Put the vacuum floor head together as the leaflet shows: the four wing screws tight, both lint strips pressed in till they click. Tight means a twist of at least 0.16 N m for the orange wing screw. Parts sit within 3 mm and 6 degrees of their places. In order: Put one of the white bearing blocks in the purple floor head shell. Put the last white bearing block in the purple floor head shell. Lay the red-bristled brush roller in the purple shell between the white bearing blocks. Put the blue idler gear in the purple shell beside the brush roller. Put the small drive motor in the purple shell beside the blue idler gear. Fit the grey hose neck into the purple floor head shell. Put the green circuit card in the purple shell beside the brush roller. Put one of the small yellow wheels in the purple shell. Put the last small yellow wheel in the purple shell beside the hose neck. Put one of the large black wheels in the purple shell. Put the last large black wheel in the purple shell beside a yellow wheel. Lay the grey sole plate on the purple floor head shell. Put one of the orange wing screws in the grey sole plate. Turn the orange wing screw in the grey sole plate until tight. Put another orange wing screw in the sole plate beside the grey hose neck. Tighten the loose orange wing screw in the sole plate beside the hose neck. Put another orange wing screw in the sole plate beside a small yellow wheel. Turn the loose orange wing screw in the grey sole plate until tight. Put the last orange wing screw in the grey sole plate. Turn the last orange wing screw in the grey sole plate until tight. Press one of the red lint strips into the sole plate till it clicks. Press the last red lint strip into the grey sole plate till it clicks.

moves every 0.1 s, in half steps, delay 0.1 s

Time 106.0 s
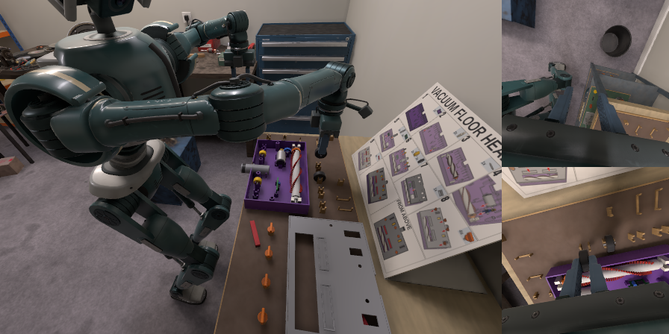C541 R546604385501600499485499401013e492543334 L486589474499600501599501485040e440552528

R439480536e495468485
R419484546e495472485
R401490552
R396494557
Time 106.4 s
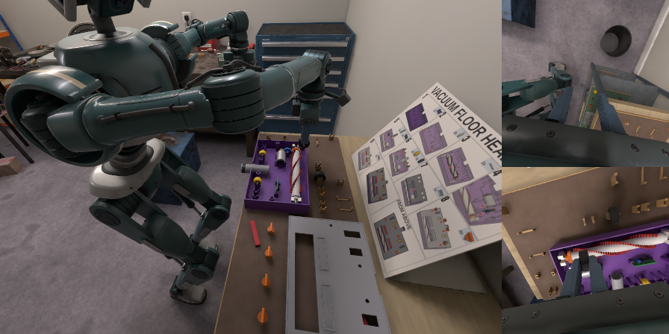C541 R530601394501600499485499401013e491537331 L486589474499600501599501485040e440552528

R400498556
R409502552
R423508543
R444514533
